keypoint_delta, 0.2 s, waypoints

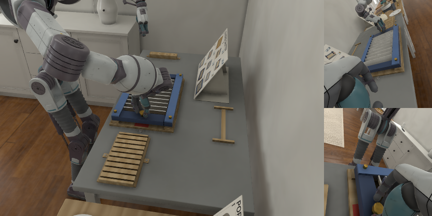R -93 861 1144, 1 100 1, -69 0 73, 31, tips 22 33 153, 30 83 155, 5 83 155. L -121 745 1804, 1 100 0, -31 0 95, 11, tips 24 -36 133, 26 -81 135, 9 -54 92. Base. Camera 1736, 0 59 81, 100 0 0

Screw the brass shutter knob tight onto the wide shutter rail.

R503500501507500518488500473t500500500i499499500m500500500 L500499500498501504501501495t500500501i500499500m500500500 B500500500
